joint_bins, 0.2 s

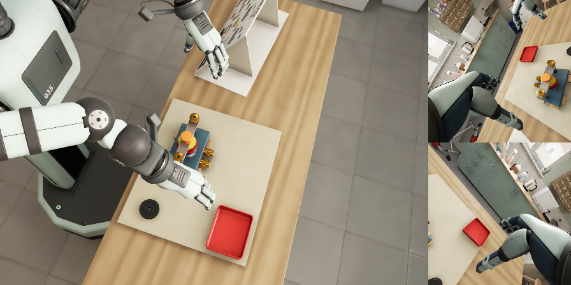R joints 152 24 40 107 47 -11 -13, 540 -165 248, 0 0 -100, 100 0 0, 81, tips 13 -10 103, 18 89 104, 3 90 105, -11 90 102. L joints 151 38 62 113 57 -19 -34, 470 119 302, -1 0 -100, -90 44 1, 81, tips 13 10 103, 18 -89 104, 3 -90 105, -11 -90 102. Torso joints 699. Base. Camera 624 -368 936, -9 42 -90, 95 31 5

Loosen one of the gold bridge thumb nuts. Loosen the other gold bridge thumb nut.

127 128 127 127 127 128 127 255 128 128 128 128 128 128 128 128 128 128 128 128 127 127 128 127 127 129 128 255 128 128 128 128 128 128 128 128 128 128 128 128 128 128 128 128
